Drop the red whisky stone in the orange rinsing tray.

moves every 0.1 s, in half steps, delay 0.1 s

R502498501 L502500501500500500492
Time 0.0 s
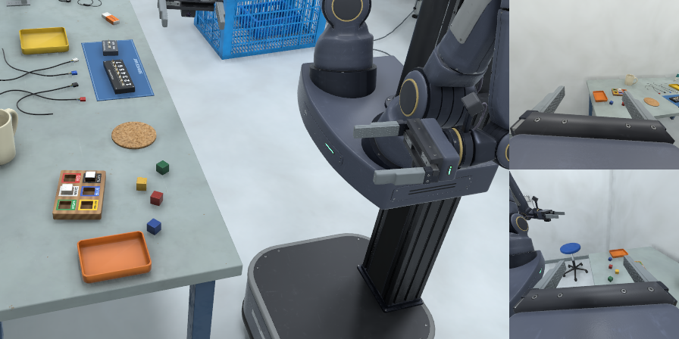C539 R483656562517516403402496482110e522585623 L557647449401508487488504599110e608569483

L491502507499502497500
L476508514495508492485
L452516525492514486500
L432526536492520479492
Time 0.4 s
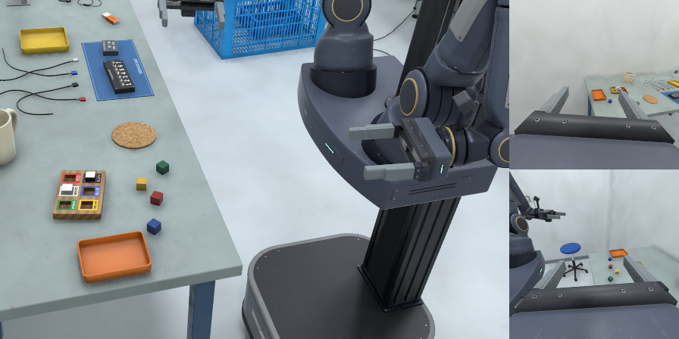C539 R483656562517516403402496482110e522585623 L553649451401512491491506599095e608569484

L420532545491524476500
L416536548489526475493
L414540547489526475500
L414544547492524474492
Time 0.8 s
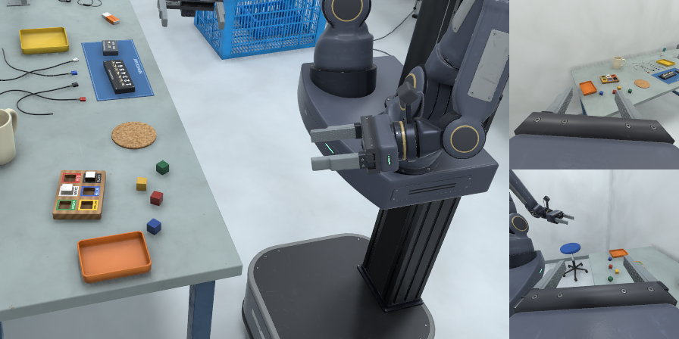C539 R483656562517516403402496482110e522585623 L536656460404528507511513599080e610569486

L414546547494522475500
L413548549495520474493
L416548543495516474500
L417550542495514474492
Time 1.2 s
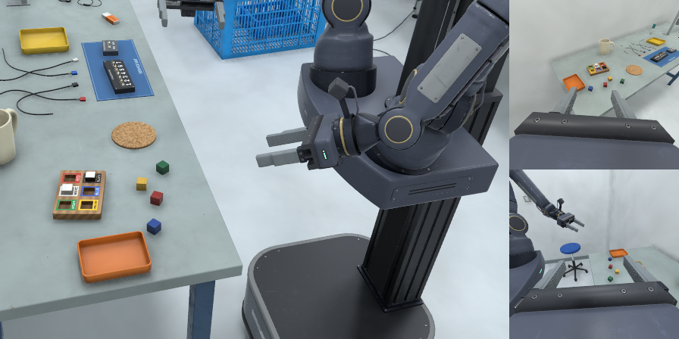C539 R483656562517516403402496482110e522585623 L517665469413545519528514595065e609572474

L416552541496510472500
L418552540494506471492
L420556541495502469500
L423560540494500466493
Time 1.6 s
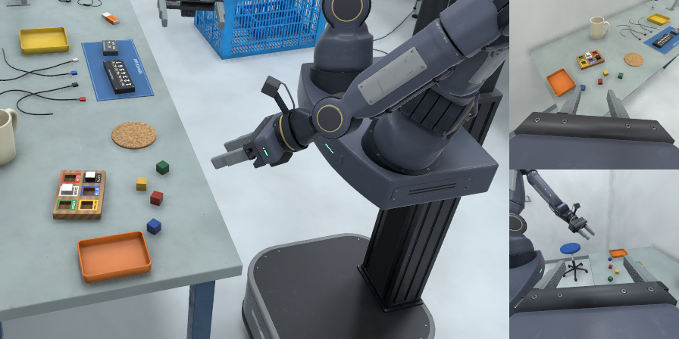C539 R483656562517516403402496482110e522585623 L500676477425562523537510592049e597580456

L430558535495496465500
L442552528494492464500e398536496
L449550523495490465500e404538501
L449552523495488465500e403544508
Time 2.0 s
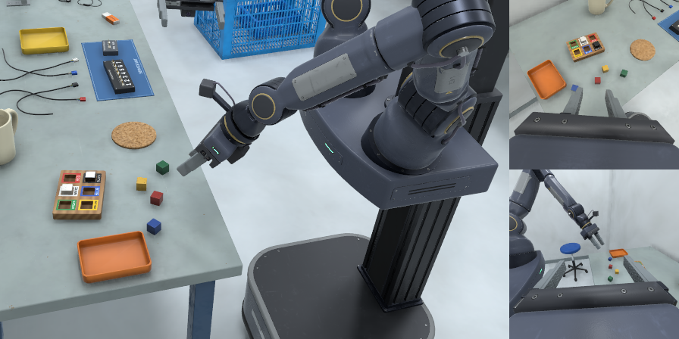C539 R483656562517516403402496482110e522585623 L485688484443580518536504593042e576588451

L455554522497488470500
L462550517496492479500
L471540513496494486500
L482528508
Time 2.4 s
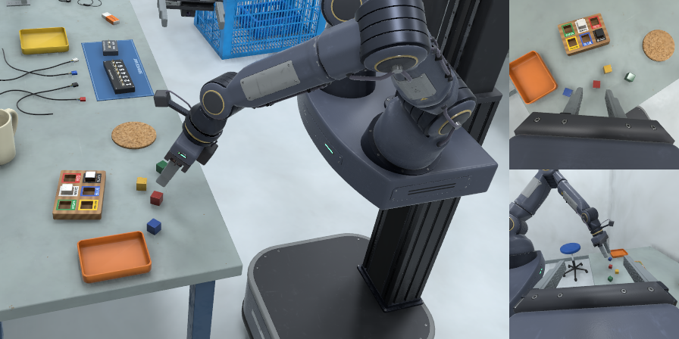C539 R483656562517516403402496482110e522585623 L476700488458590513530500596042e557597453

L491518504
L497510501500500500500
hold
hold
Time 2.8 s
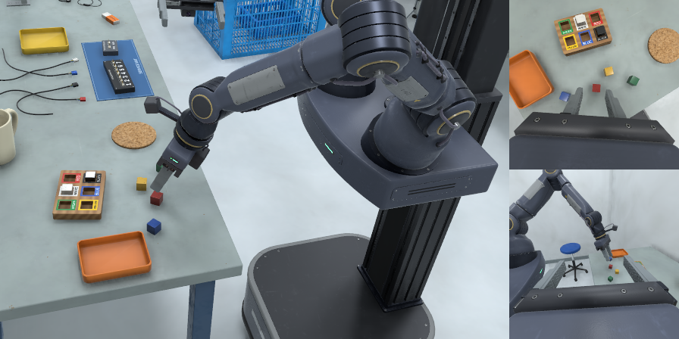C539 R483656562517516403402496482110e522585623 L474703489460591512529500596042e552601454

hold
hold
hold
L503496499
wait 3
L512508503
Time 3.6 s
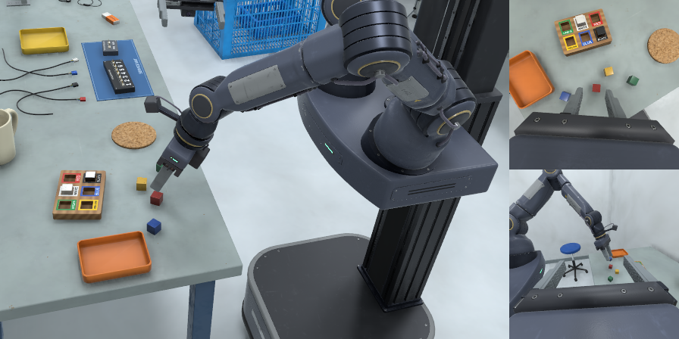C539 R483656562517516403402496482110e522585623 L474703489460591512529500596042e552600454

L520520505
L512536507
L493548508
L484550507
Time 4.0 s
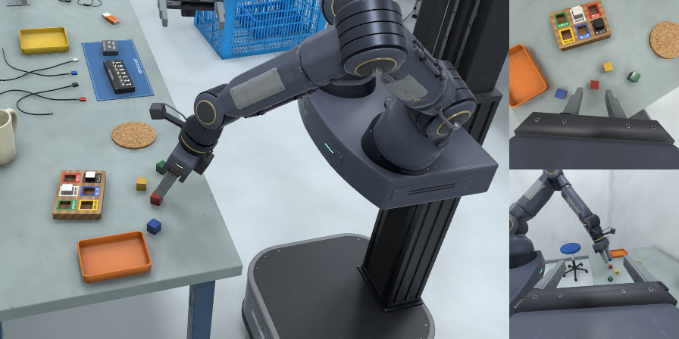C539 R483656562517516403402496482110e522585623 L476708490460591512529500596042e551601455

L485540505
L491526504
L495516501500500500460
L497508501500500500460
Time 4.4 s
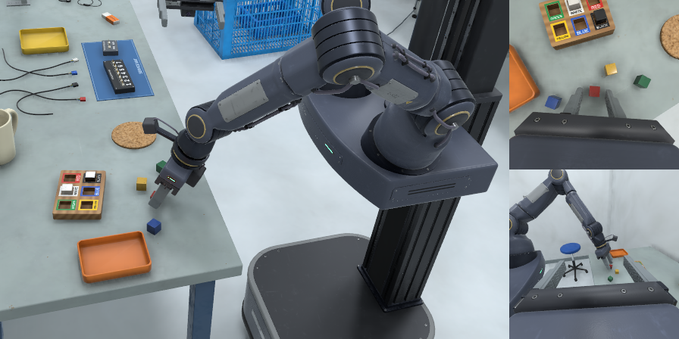C539 R483656562517516403402496482110e522585623 L473716491460591512529500596042e544606457

L500506500500500500460
hold
hold
L502498501500500500469
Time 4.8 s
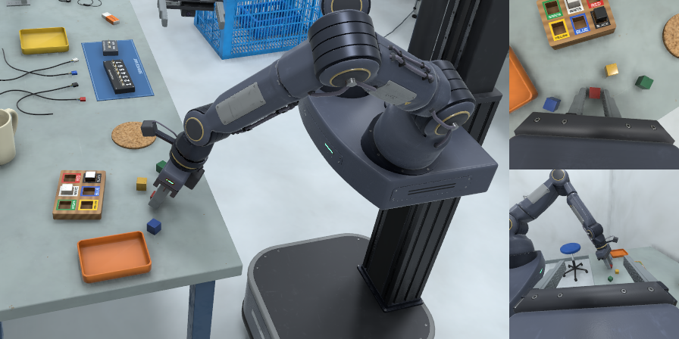C539 R483656562517516403402496482110e522585623 L472717491460591512529500596024e543607458

hold
hold
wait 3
L501482498
L499464495
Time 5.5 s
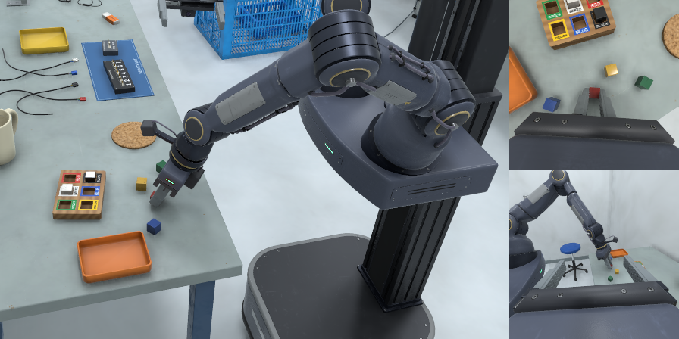C539 R483656562517516403402496482110e522585623 L472717491460591512529500596019e543607458

L493444480
L486436461500496500500
L474438438499488502500
L466452420501480503500
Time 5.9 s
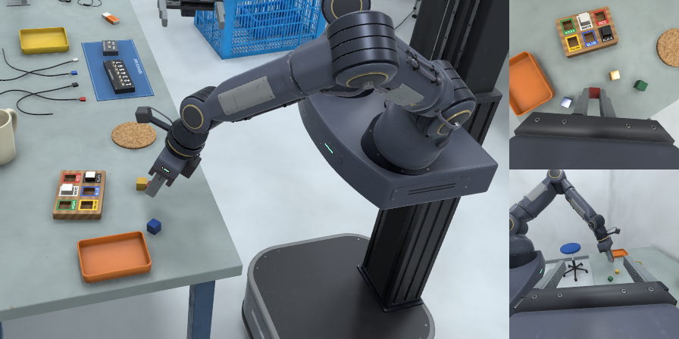C539 R483656562517516403402496482110e522585623 L470706486460591511527500596019e549605453

L461470409501476503500
L458482403501476503500
L458494406500476504500
L460504407500476504500
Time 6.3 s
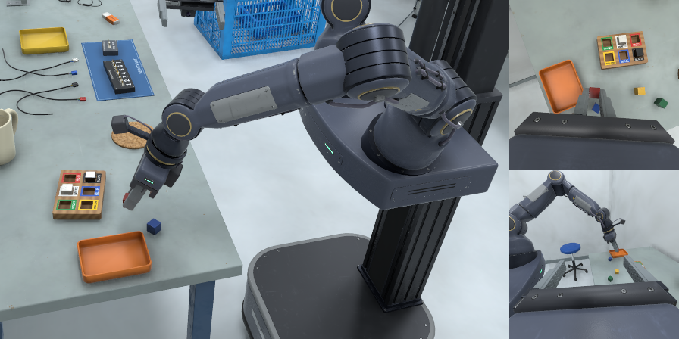C539 R483656562517516403402496482110e522585623 L461700467457590505511500599019e552607448

L466510420500480504500
L475516436499486502500
L483516458499492502500
L491514476
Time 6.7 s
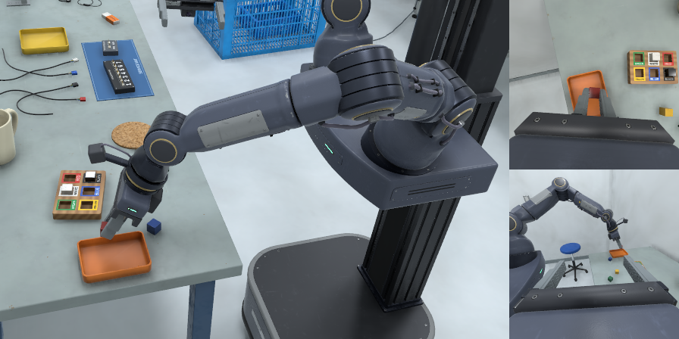C539 R483656562517516403402496482110e522585623 L454703451456590499498500600019e550613445

L497508489
hold
hold
hold
hold
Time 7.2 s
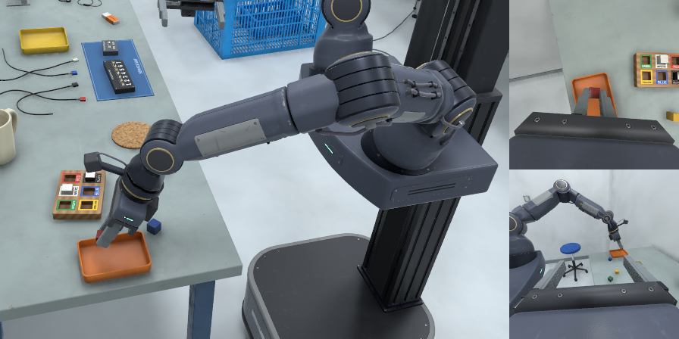C539 R483656562517516403402496482110e522585623 L453705449455589499497500600019e549616444

L506516501
L511534502
L512546503
L510542503
L506534501
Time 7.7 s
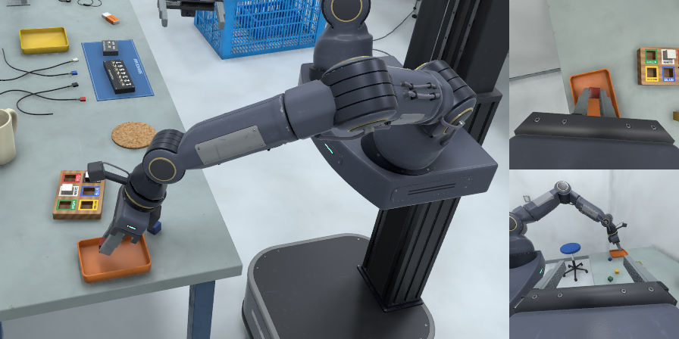C539 R483656562517516403402496482110e522585623 L455711449455589499497500600019e548618444

L504522500
L502510501
hold
hold
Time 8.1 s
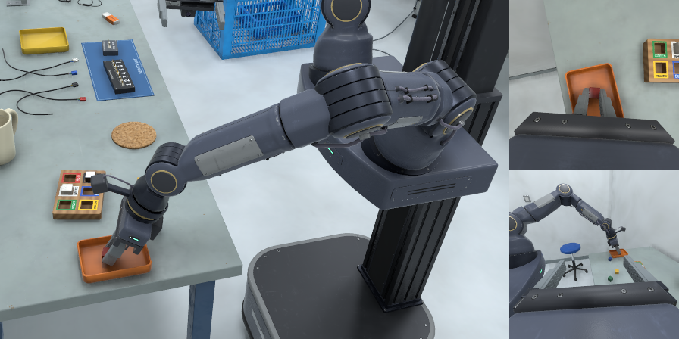C539 R483656562517516403402496482110e522585623 L455716449455589499497500600019e547620444

hold
L501498498500500500517
hold
L502498501
hold
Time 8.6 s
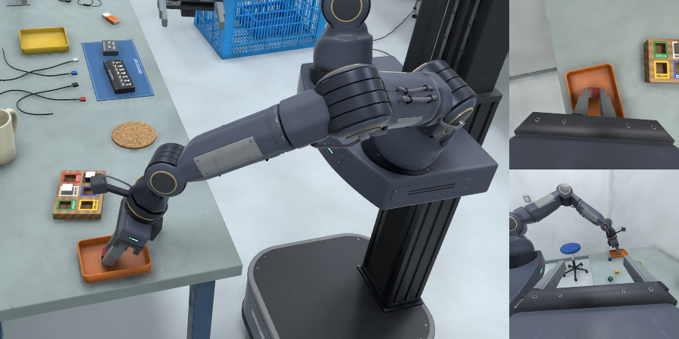C539 R483656562517516403402496482110e522585623 L455716449455589499497500600019e547620444

hold
hold
L503488499
L507472500
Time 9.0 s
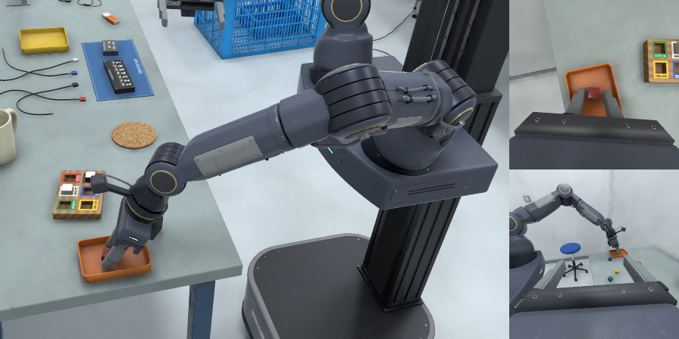C539 R483656562517516403402496482110e522585623 L455716450455589499497500600036e547620444

L516446500e519462504
L527426502
L536412503500500500534
L544412500
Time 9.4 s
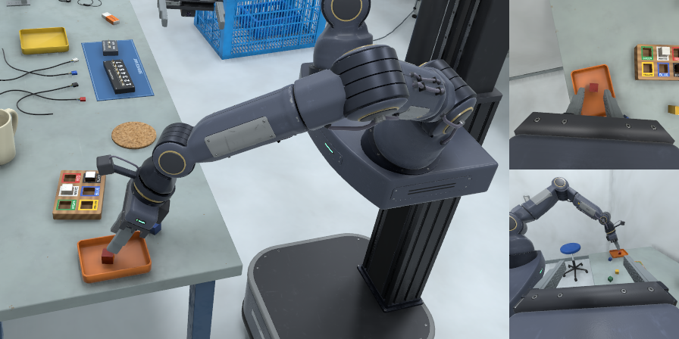C539 R483656562517516403402496482110e522585623 L459704450455589499497500600036e552613444

L542422499
L534444501
L522466502
hold
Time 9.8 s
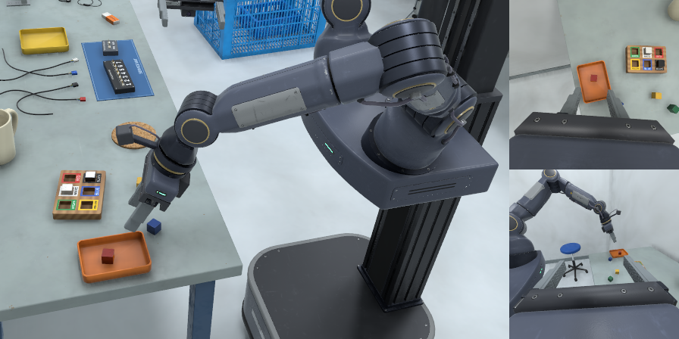C539 R483656562517516403402496482110e522585623 L467690450455589499497500600056e562602445

hold
L502498501
hold
hold
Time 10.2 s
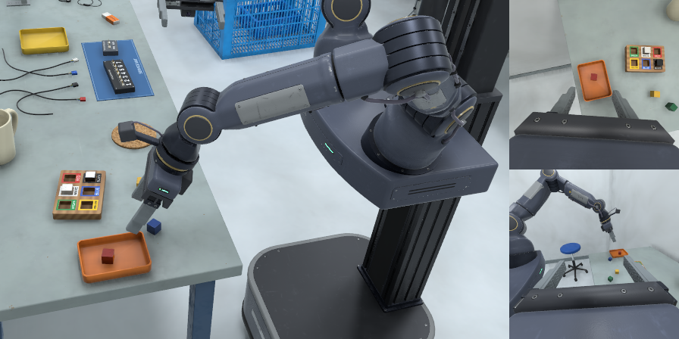C539 R483656562517516403402496482110e522585623 L467689450455589499497500600070e563601445

hold
hold
hold
hold
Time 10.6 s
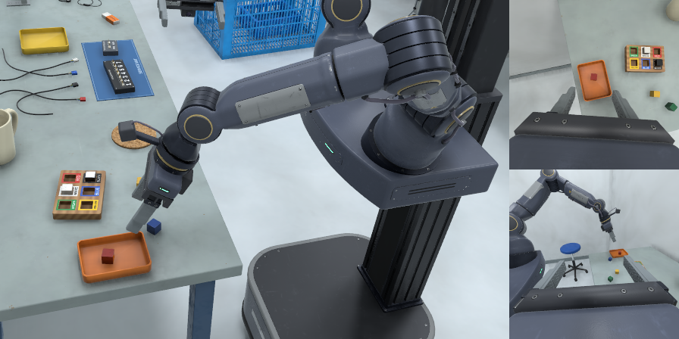C539 R483656562517516403402496482110e522585623 L467689450455589499497500600070e563601445

hold
hold
hold
hold
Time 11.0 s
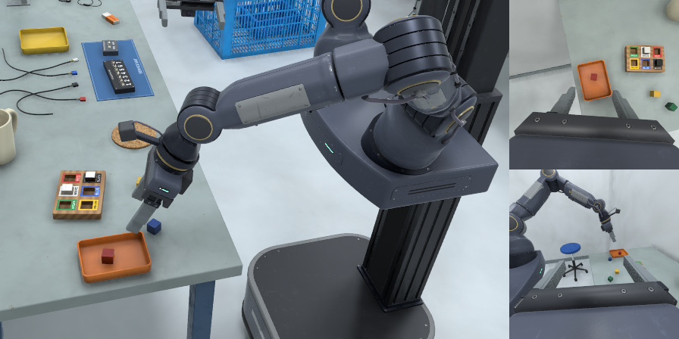C539 R483656562517516403402496482110e522585623 L467689450455589499497500600070e563601445

done
